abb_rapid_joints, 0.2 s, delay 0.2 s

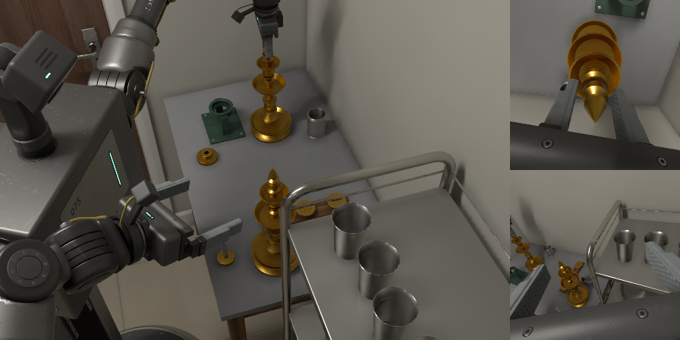R joints 115 47 -50 144 -64 1 -31, 392 -89 1432, 51 79 -35, 85 -53 5, 110. L joints 2 112 -34 80 -63 27 103, 272 766 1084, 0 1 -100, -40 92 1, 38. Torso joints 828. Base. Camera 626 -594 2112, -20 64 -74, 97 24 -5
T_ROB_R: MoveAbsJ [115.0,47.4,-50.2,143.9,-63.9,0.7,-31.3], vmax, fine, tool0;
T_ROB_R: g_MoveTo 110.0;
T_ROB_L: MoveAbsJ [2.5,112.3,-34.0,80.0,-62.9,26.8,102.6], vmax, fine, tool0;
T_ROB_L: g_MoveTo 38.4;
Set_torso [828.3];
Set_base [0.0,0.0,0.0];

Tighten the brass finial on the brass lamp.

T_ROB_L: MoveAbsJ [2.7,112.3,-34.2,80.1,-62.9,26.8,103.2], vmax, fine, tool0;
T_ROB_L: g_MoveTo 0.4;
